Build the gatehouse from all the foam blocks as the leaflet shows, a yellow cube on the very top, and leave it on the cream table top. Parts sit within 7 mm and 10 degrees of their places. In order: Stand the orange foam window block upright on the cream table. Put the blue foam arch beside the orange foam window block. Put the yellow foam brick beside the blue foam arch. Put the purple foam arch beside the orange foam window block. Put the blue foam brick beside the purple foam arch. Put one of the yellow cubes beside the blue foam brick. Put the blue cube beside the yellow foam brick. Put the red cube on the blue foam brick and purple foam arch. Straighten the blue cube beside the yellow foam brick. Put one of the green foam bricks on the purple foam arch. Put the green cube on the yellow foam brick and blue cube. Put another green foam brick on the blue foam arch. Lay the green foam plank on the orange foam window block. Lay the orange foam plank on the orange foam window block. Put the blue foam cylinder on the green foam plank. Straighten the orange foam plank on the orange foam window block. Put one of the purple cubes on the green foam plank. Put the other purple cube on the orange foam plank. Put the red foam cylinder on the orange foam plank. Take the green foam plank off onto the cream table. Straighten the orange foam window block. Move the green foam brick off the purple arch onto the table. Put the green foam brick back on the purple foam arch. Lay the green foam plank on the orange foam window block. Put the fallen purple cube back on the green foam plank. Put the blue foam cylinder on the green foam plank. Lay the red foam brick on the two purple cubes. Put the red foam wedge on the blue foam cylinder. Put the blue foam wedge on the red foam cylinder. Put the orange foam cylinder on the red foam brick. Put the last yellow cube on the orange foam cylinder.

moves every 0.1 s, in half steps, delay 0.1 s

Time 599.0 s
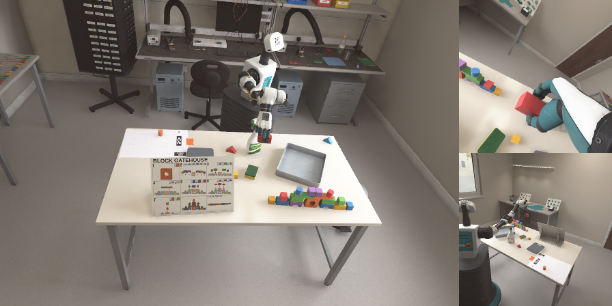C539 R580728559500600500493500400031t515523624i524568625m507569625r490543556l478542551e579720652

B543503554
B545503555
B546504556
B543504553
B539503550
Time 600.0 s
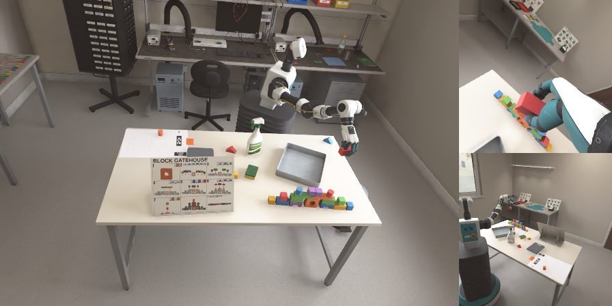C539 R675728549499600500524500403031t515523624i524568625m507569625r490543556l478542551e646721636

Rt502511498m499494498
hold
hold
hold
hold
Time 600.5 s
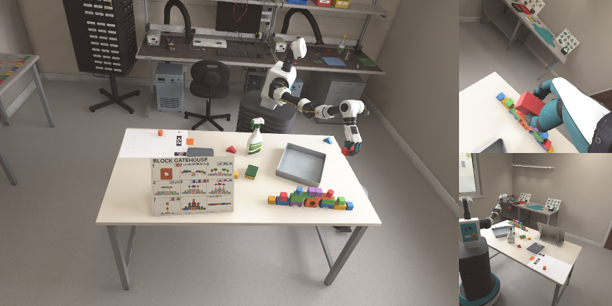C539 R676728549500600500524500403031t516523624i524568625m506569625r490543556l478542551e646720637

hold
hold
hold
hold
hold
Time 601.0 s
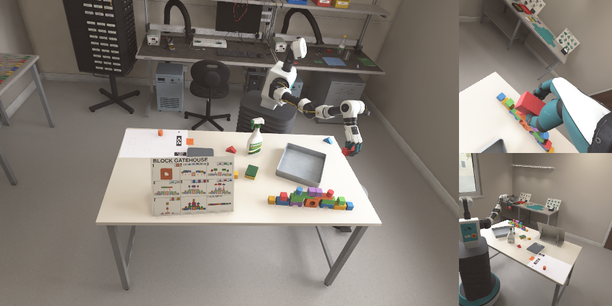C539 R676728549500600500524500403031t516523624i524568625m506569625r490543556l478542551e646720636

R483518496500504500500
R463540485500508500500
R443568471500512500500
R434578466499514498500
R429586464499516498500
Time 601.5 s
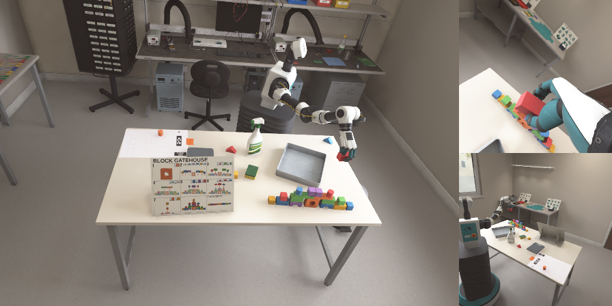C539 R666741543500600500516500401031t516523624i524568625m506569625r490543556l478542551e641732632

R427586465500518500500
R427588465500518500500
R430588466500516500500t500511498i499495499m500495499
R432584465500516500500
R435578468500514500500
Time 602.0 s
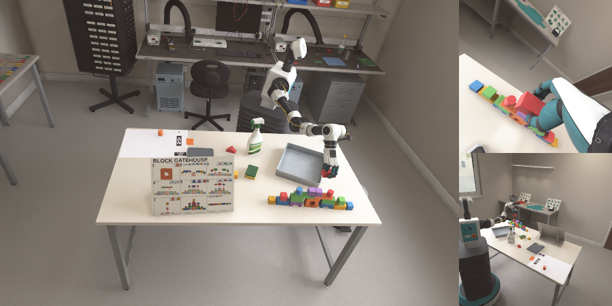C539 R651761535500600501504501400031t515523624i524569625m506569625r490543556l478542551e627746628

R446564474497512499500
R458546482497510499500
R477524492
hold
hold
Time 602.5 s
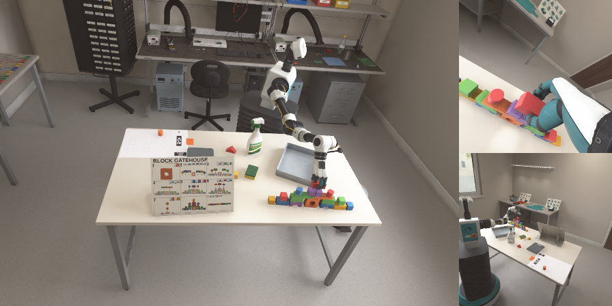C539 R642772530500600500497500400031t515523624i524569625m506569625r490543556l478542551e621750628

hold
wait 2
R498510505501500502500
R498522505
R498528505
R497522503
